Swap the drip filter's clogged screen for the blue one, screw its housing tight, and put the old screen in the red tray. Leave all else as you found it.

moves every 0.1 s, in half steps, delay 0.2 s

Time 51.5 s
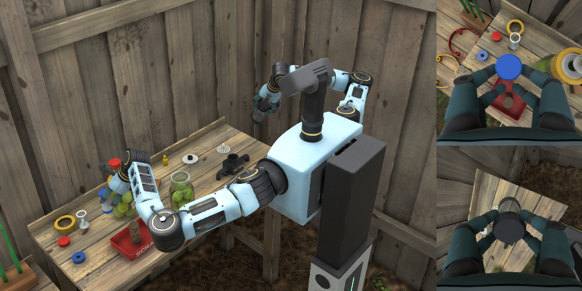C535 R542755683475589537586539465030t519477631i519523630m481523630r481477630e631719657 L403764559446583513524500597030t519522631i519476631m481486629r481513629e460729481

Ri504463480m504463480r504536480 L621428529501528498500m500499500
Ri504463480m504463480r504536480 L625436534501530498500i500510498m500501500r500499500
Ri504463480m504463480r504536480 L626442540500532500500t500494498i500511497m500502499e488490524
Ri504463480m504463480r504536480 L627450545498534499500e482494539
Ri504463480m504463480r504536480 L627456552498534499500
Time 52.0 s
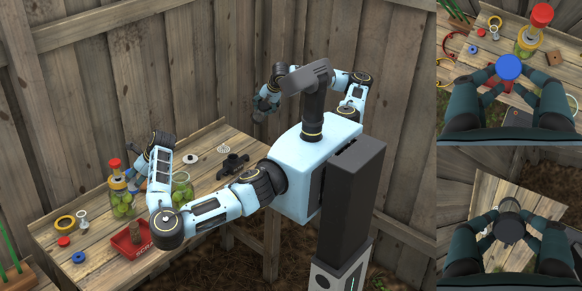C535 R542755683475589537586539465030t519477631i519523630m481523630r481477630e631719657 L427749565450583524543500590030t519522631i519476632m481485629r481515629e461725478

Ri504463480m504463480r504536480 L625462559500534497500
Ri504463480m504463480r504536480 L623470565501534498500i500511497m500501500r500499500
Ri504463480m504463480r504536480 L621474571501536498500t500493498i500512496r500498499
Ri504463480m504463480r504536480 L620480577500536500500
Ri504463480m504463480r504537480 L616486582500538500500m500501500
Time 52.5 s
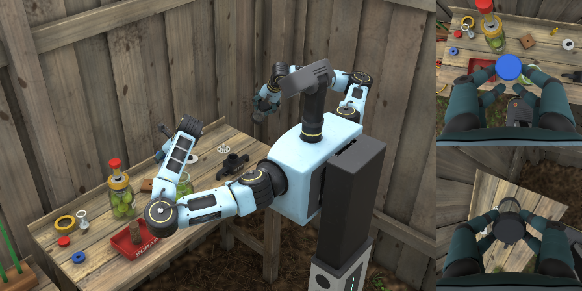C535 R542755683475589537586539465030t519477631i519523630m481523630r481477630e631719657 L450741576456583533561500579029t519522631i519477631m481486629r481514629e456725489

Ri504463480m504463480r504537480 L612492588500538500500i500511497e492484612
Ri504463480m504463480r504536480 L608498593501538498500e500476608
Ri504463480m504463480r504536480 L603504597501536498500e509480612
Ri504463480m504463480r504536480 L598510601501536498500
Ri504463480m504463480r504537480 L590516605501536498500
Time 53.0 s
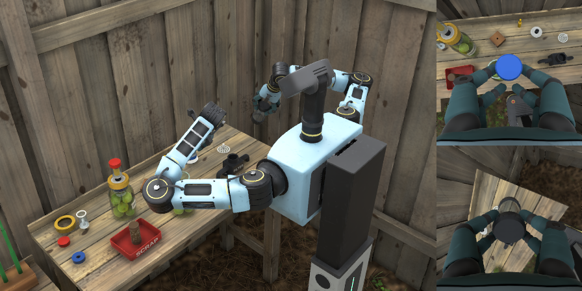C535 R542755683475589537586539465030t519477631i519523630m481523630r481477630e631719657 L475739596467584544581501559029t519522631i519477631m481488629r481513628e453723512

Ri504463480m504463480r504537480 L585524609501534498500
Ri504463480m504463480r504537480 L581530611503534500500
Ri504463480m504463480r504537480 L576538612503534500500
Ri504463480m504463480r504537480 L568546612503532500500
Ri504463480m504463480r504537480 L561556611503530500500
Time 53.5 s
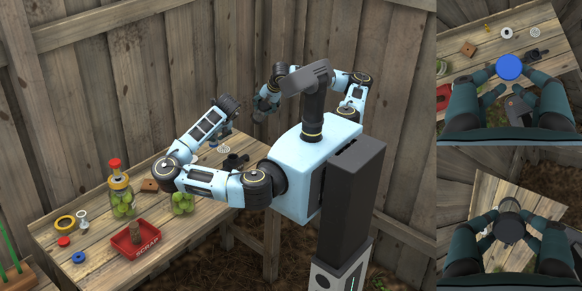C535 R542755683475589537586539465030t519477631i519523630m481523630r481477630e631719657 L492743617478584549592501540029t519522631i519477631m481488629r481512628e458723534

Ri504463480m504463480r504537480 L553566608503528500500
Ri504463480m504463480r504537480 L547578604503528500500
Ri504463480m504463480r504537480 L541588592503524500500
Ri504463480m504463480r504537480 L532596576503520500500
Ri504463480m504463480r504537480 L521596557503514500500
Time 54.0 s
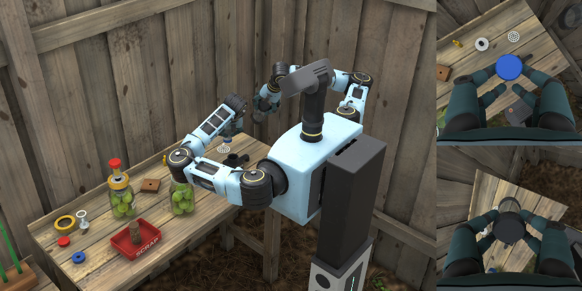C535 R542755683475589537586539465030t519477631i519523630m481523630r481477630e631719657 L505756642490584553598501518029t519522631i519477631m481488629r481512628e467727551

R501498496i504463480m504463480r504537480 L514592536503510500500
Ri504463480m504463480r504537480 L508582520
Ri504463480m504463480r504537480 L501570508
Ri504463480m504463480r504537480 L499552502503502500500
Ri504463480m504463480r504537480 L500530497
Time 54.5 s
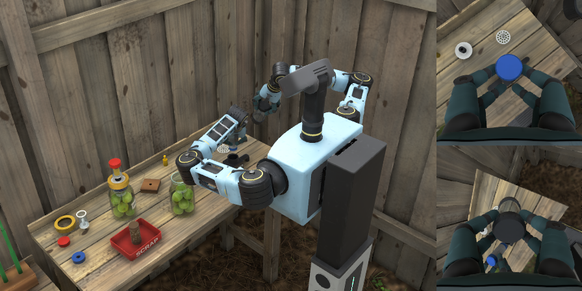C535 R542755683475589537586539465030t519477631i519523630m481523630r481477630e631719657 L509775653495584554600500509029t519522631i519477631m481488629r481512628e474734557

Ri504463480m504463480r504537480
Ri504463480m504463480r504537480
Ri504463480m504463480r504537480
Ri504463480m504463480r504537480
Ri504463480m504463480r504537480
Ri504463480m504463480r504537480
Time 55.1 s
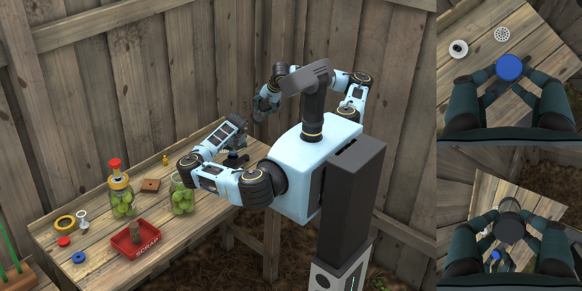C535 R542755683475589537586539465030t519477631i519523630m481523630r481477630e631719657 L509780653495584555600500509029t519522631i519477631m481488629r481512628e474737556

Ri504463480m504463480r504537480
Ri504463480m504463480r504537480 L498498496
Ri504463480m504463480r504537480
Ri504463480m504463480r504537480
Ri504463480m504463480r504537480
Ri504463480m504463480r504537480
Ri504463480m504463480r504537480
Ri504463480m504463480r504537480 L501500496
Ri505463480m505463480r504537480 L501508496
Ri505463480m505463480r505537480 L501518496
Ri505463480m505463480r505537480 L501524496
Ri505463480m505463480r505537480 L500526497
Ri505463480m505463480r505537480 L500528497
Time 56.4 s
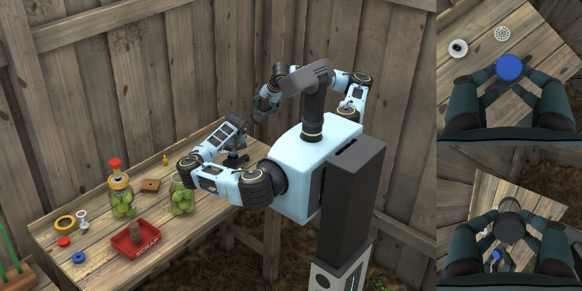C535 R542755683474589537586539465030t519477631i519523630m481523630r481477630e631719657 L509781653495584555600500509029t519522631i519477631m481488629r481512628e474738556

Ri505463480m505463480r505537480 L500528497
Ri505463480m505463480r505537480 L501526496
Ri505463480m505463480r505537480 L501522496
Ri505463480m505463480r505537480 L500516497
Ri505463480m505463480r505537480
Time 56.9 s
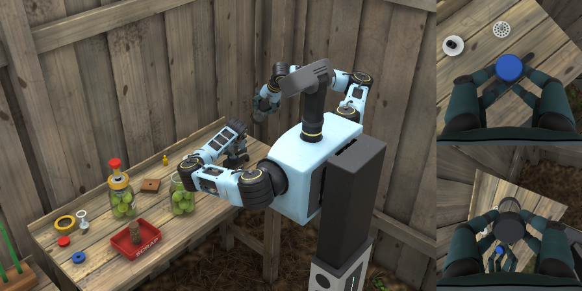C535 R542755683474589537586539465030t519477631i519523630m481523630r481477630e631719657 L509787653495584555600500509029t519522631i519477631m481488629r481512628e475740555

Ri505463480m505463480r505537480
Ri505463480m505463480r505537480 L500502497
Ri505463480m505463480r505537480
Ri505463480m505463480r505537480
Ri505463480m505463480r505537480 Lt500497499i500506498
Ri505463480m505463480r505537480 L500500497t500500501i500501500
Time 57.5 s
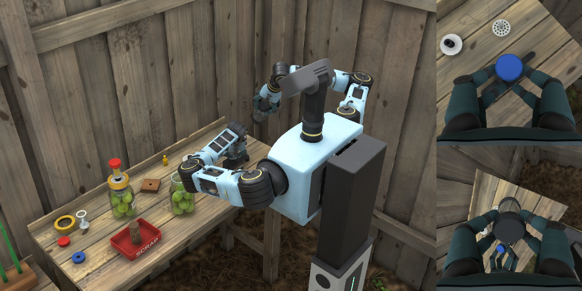C535 R542755683474589537586539465030t519477631i519523630m481523630r481477630e631719657 L509789653495583555600500509031t519523631i519476631m481488629r481512628e475741555

Ri505463480m505463480r505537480 L500498497t500502500i500498500m500498500r500502500
Ri505463480m505463480r505537480 Lt500504500i500496500m500495500r500505500
Ri505463480m505463480r505537480 L501478498t500510500i500489500m500485502r500515502
Ri505463480m505463480r505537480 L502446497t500513500i500487500m500481502r500519502
Ri505463480m505463480r505537480 L497410493500498500500t500508500i500492500m500483502r500517502e492468504
Ri505463480m505463480r505537480 L489382485500496500500m500489501
R486496485500498500500i505463480m505463480r505537480 L473378469498490499500r500506501
R460496467495496497500i505463480m505463480r505537480 L449390447498484499500m500497500
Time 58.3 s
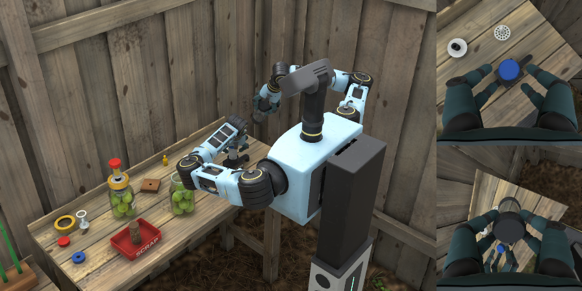C535 R542755683474589537586539465030t519477631i519523630m481523630r481477630e631719657 L509780652495584555600500509054t519535631i519465631m481469631r481531630e474738556

R430492446490492490500i505463480m505463480r505537480 L427412427496478499500
R407490430483488483500t498524491i505463479m505463479r505537479 L410434412496472499500
R399488424476484478500i505463479m505463479r505537479 L401454404496470499500
R399486424473482476500i505463480m505463480r505537480 L398468399496470499500
R410488430471482475500i505463480m505463480r505537480 L397478396496472499500
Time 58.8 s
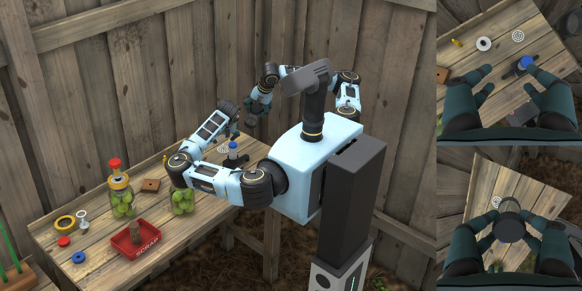C535 R533754676477592531588533467030t519477631i519523630m481523630r481477630e620719661 L499761642489584553598500520054t519535631i519465631m481466631r481535631e466730548

R420490436472482478500i505463480m505463480r505537480 L397482396496474499500
R433494446475484480500i505463480m505463480r505537480 L399486397496476499500
R443500455478486482500i505463480m505463480r505537480e413490485 L402486402496478499500
R455508463482488485500i505463480m505463480r505537480 L414486410496482499500
R468516475486492488500i505463480m505463479r505537479 L423484422497486500500
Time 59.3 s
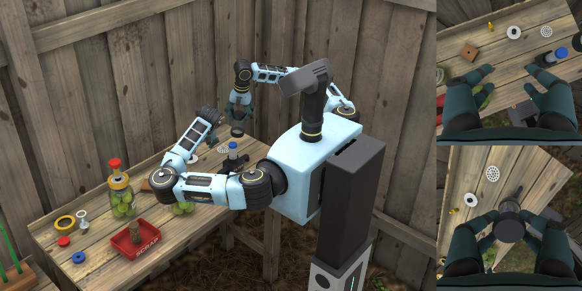C535 R514752661493599508596509475030t518477631i519523630m481523630r481477630e594717662 L475756619480585548592499540054t519535631i519465631m481465631r481535631e456728528

R480518483492494494500i505463480m505463479r505537479 L436482435
Ri505463480m505463480r505537480 L449484447
Ri505463480m505463480r505537480 L465486463
Ri505463480m505463479r505537479 L482492477
R503500500500500500500i505463480m505463479r505537479
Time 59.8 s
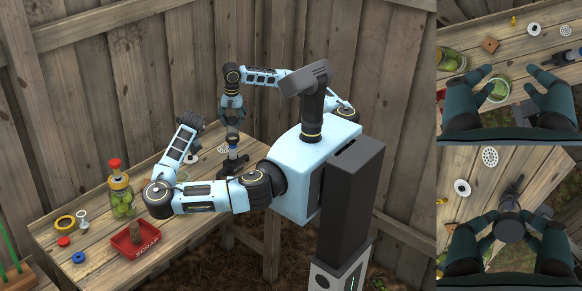C535 R508755657500600500598500479030t518477631i519523630m481523630r481477630e584717660 L461753605476586545588500547054t519535631i519465631m481465631r481535631e453727511

R503500500i505463480m505463479r505537479
Ri505463480m505463480r505537480
Ri505463480m505463480r505537480 L501498498500498500500
Ri505463480m505463479r505537479
Ri505463480m505463479r505537479
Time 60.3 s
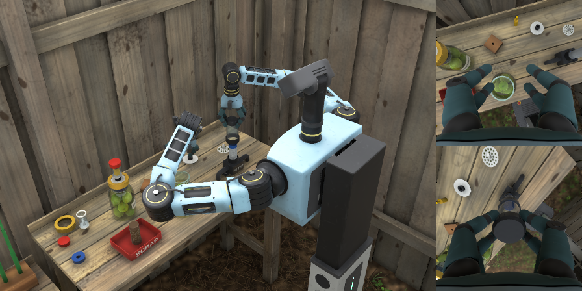C535 R508756657500600500598500479030t518477631i519523630m481523630r481477630e583717660 L459752603476586545588500547054t519535631i519465631m481465631r481535631e453726507

Ri505463480m505463479r505537479
Ri505463480m505463479r505537479
Ri505463480m505463479r505537479 L504500501
R503500500i505463480m505463479r505537479
Ri505463480m505463479r505537479
Ri505463480m505463479r505537479
R503498500i505463480m505463480r505537479
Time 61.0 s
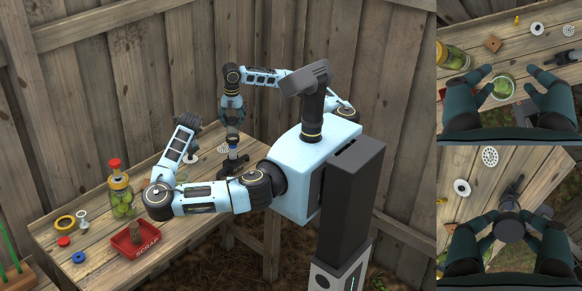C535 R508756657500600500598500479030t518477631i519523630m481523630r481477630e583717660 L459752603476586545588500548054t519535631i519465631m481465631r481535631e453726508

Ri505463480m505463480r505537479
Ri505463480m505463480r505537479
R504500498i505463480m505463479r505537479
R504516498i505463480m505463479r505537479
R502536497i505463480m505463480r505537479
R501552498i505463480m505463480r505537479
R503560500i505463480m505463480r505537479
